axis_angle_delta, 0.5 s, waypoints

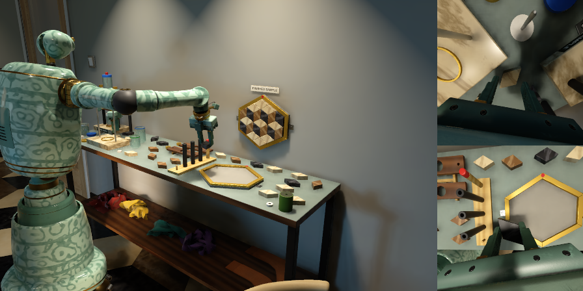R 424 -649 909, 27 6 -96, 17 -99 -1, 37. L 523 165 813, 0 0 -100, 80 60 0, 48. Base. Camera -605 -1540 1305, 75 60 -29, 63 -78 0

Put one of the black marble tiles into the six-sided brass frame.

right position: -0.2 -0.8 -8.6; rotation: -0.05 0.03 -1.00 10.6; gripper: 2.9
left position: 0.0 0.0 0.0; gripper: 4.7
base: 0.0 0.0 0.0
